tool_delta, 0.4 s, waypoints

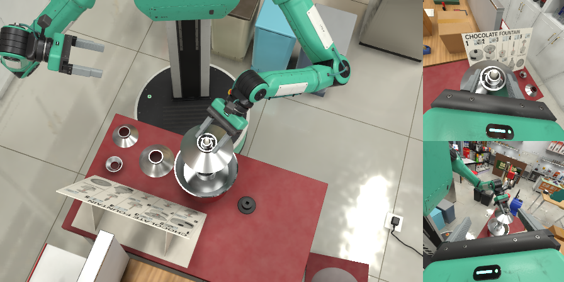R -276 1122 715, 95 32 -3, 11 -41 -91, 110. L 12 1339 578, -58 59 -56, -70 0 72, 58. Camera 1683, 2 92 40, 100 -2 0

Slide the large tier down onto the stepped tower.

R500500500500500500500 L442500541500500500488
